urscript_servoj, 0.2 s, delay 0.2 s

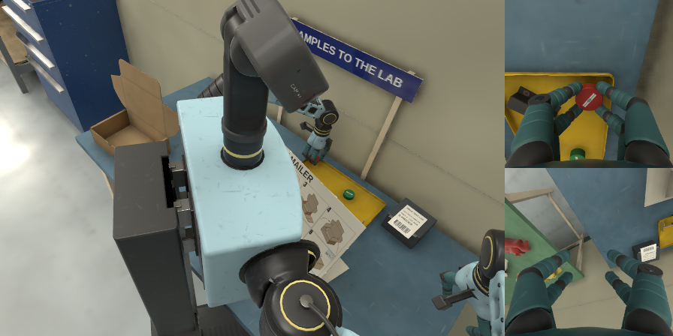R joints 90 72 -76 130 85 -92 -33, 424 -249 363, 28 0 -96, 0 100 0, 50, tips 19 -33 131, 19 33 131, -19 33 131, -19 -33 131. L joints 44 58 -67 66 75 -65 -143, 469 449 39, 0 0 -100, 87 49 0, 18, tips 19 17 130, 19 -17 130, -19 -16 130, -19 17 130. Torso joints 822. Base. Camera -48 -359 956, 21 64 -73, 97 -25 6
servoj([1.5709, 1.2628, -1.3322, 2.2715, 1.4837, -1.6030, -0.5791]) # right
rq_move(141) # right
set_thumb([0.019, -0.033, 0.131]) # right
set_index([0.019, 0.033, 0.131]) # right
set_middle([-0.019, 0.033, 0.131]) # right
set_ring([-0.019, -0.033, 0.131]) # right
servoj([0.7647, 1.0127, -1.1770, 1.1605, 1.3131, -1.1259, -2.5022]) # left
rq_move(215) # left
set_thumb([0.019, 0.017, 0.130]) # left
set_index([0.019, -0.017, 0.130]) # left
set_middle([-0.019, -0.016, 0.130]) # left
set_ring([-0.019, 0.017, 0.130]) # left
set_torso([0.822])
set_base([0.000, 0.000, 0.0000])

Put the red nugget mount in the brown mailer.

rq_move(140) # right
set_thumb([0.019, -0.033, 0.132]) # right
servoj([0.8395, 1.2345, -1.0811, 1.4796, 1.3677, -1.3025, -2.2743]) # left
rq_move(251) # left
set_thumb([0.018, 0.008, 0.127]) # left
set_index([0.019, -0.003, 0.125]) # left
set_middle([-0.019, -0.002, 0.125]) # left
set_ring([-0.019, 0.004, 0.126]) # left
